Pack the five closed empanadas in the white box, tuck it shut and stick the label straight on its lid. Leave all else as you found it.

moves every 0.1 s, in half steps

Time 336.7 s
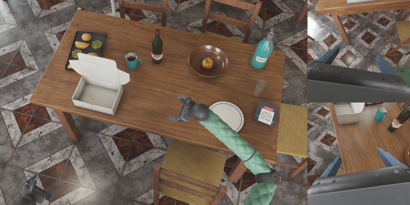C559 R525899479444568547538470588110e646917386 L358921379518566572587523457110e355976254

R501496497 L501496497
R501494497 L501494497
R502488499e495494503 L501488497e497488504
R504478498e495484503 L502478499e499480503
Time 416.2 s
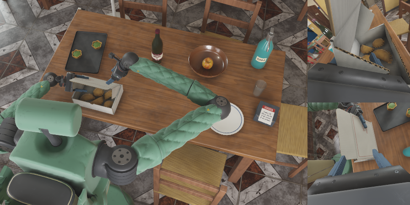C559 R431881517443582506524509597080e573841446 L395923531596528503483567428069e261918432

R383510520486502493500
R383510520487502495500
R381508519487502495500e396504598
R390508516487502495500e401504585
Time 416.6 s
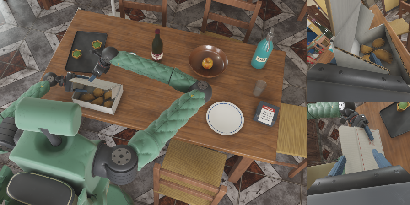C559 R407884522446584498526519595080e553841468 L395923531596528503483567428069e261918432

R431504508e434500553
R476500500e474506519
hold
R505496497
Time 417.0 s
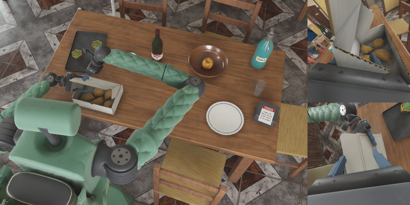C559 R401884523447585496526520594080e546841474 L395923531596528503483567428069e261918432

R502500499
R501514502
R502526504502500499500
R502534499
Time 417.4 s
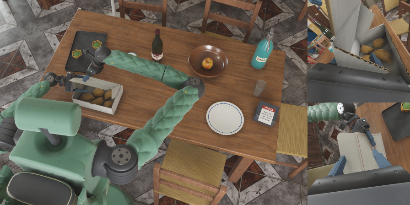C559 R401888524447585497526520594080e545843474 L395923531596528503483567428069e261918432

R501532493
R499532485
R495528476
R494532468502500499500
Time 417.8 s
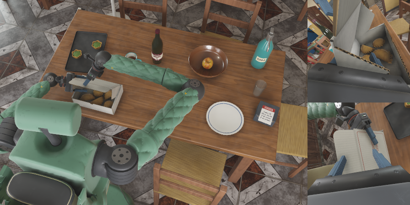C559 R400895520447585497526520594080e545847473 L395923531596527504484568429069e262918432

R492538464
R496540473510498498500
R499540485515498495500
R503536501522500494500
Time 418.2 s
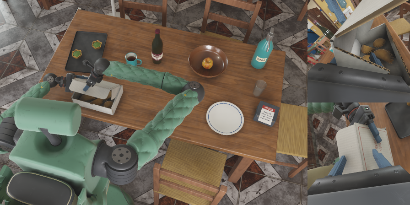C559 R399902517449586503527512596080e546850472 L395923531597526504484569429069e262919431

R505536511525500492500e495504503
R509536518e493506503
R510536526501500497500
R513538532480500505500
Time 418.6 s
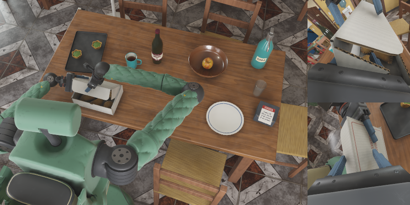C559 R400909521450586509527506596081e545851472 L395923531596527503484568428069e262918432

R511534532467500509500
R508524523475500508500
L501498497497500499517
R500500500500500500500
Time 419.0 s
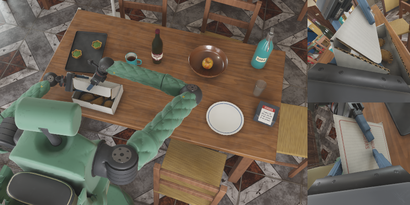C559 R402914525447584496526521594081e544856472 L395923531596527503483567428071e262918432

hold
hold
L494494496
L454482495
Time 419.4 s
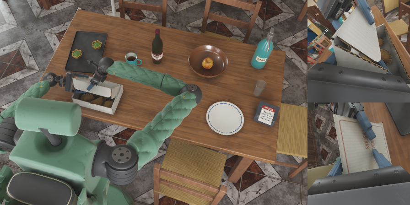C559 R401914525447585495526521594081e543856472 L394923531596527503484567427086e261918432

L410470496
L385464495
R501500497504500500500 L388462493497498504494
R500512491515500495500 L421454497485494511500
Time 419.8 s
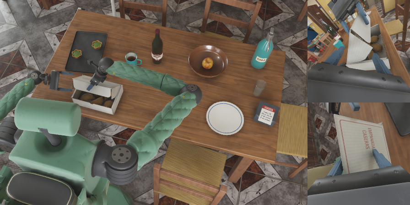C559 R401914525447585497526519595081e544856472 L371916530596529504483565426083e249908424

R499526483529500491497 L458444500471490518488
R497534479537500489500 L482436504461486525500
R497538479538500491500 L495434504456484528494
R497540479535500490500 L498432505454484529500
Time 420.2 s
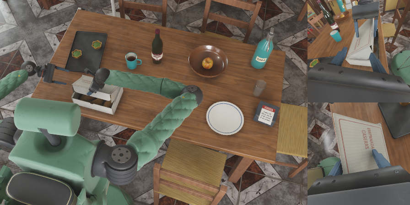C559 R400920522453586520527492596079e545856471 L368903531589546502483538409068e236886434

R498538481532500489500e492526497 L498432505455486526500
R499536485529500491500e489530496 L498426510458490520500
R498530487518500496511e491528495 L501424515462494513503
R498514486485500505500e493504503 L506416526468498502500
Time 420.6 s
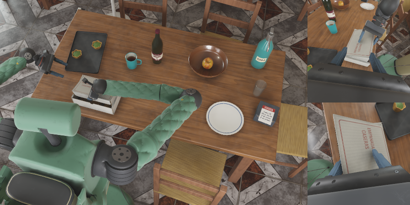C559 R400927520457583535526474593079e544862469 L367891534583556494486511402068e234872447

R498498481452500511519e495476513 L510408540471504490516
R496492482443500516500 L513400556478512473500
R496496486453500513500 L516396566484516461529
R498506487467500509500 L517386574487518453500
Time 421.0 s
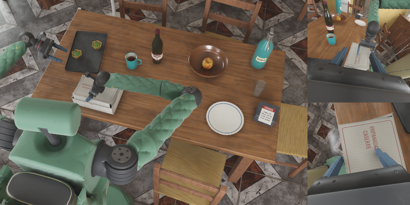C559 R399926517450586509527506596099e544859470 L369871545589541480480497402068e244880459

R499512489480500505500 L517384574489520450540
R500514491 L517382574489520448534
R498512492498500501500 L515394568490518451500
R499510494502500499500 L509432542494510468500
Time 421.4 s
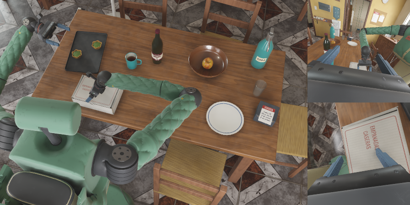C559 R399929516448586503527513596099e544861470 L372847562593503464464500407110e265892476

R499510494 L505472515
R499506494500500500503 L501494497
hold
hold
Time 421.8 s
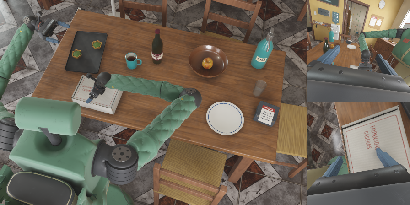C559 R399930516449586504527512596101e544862470 L372845563593500464464500407110e268893478

hold
hold
hold
hold
R501474497
